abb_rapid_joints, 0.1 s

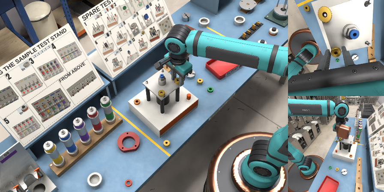R joints -5 -16 110 0 86 115, 495 37 205, 0 0 -100, 94 -34 0, 33. Camera 134 782 1216, 35 -49 -80, -86 -50 -7
MoveAbsJ [-4.8,-15.6,109.8,0.2,85.6,114.6], vmax, fine, tool0;
g_MoveTo 33.2;

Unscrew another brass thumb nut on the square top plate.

MoveAbsJ [-5.1,-15.5,109.7,-0.2,85.9,142.5], vmax, fine, tool0;
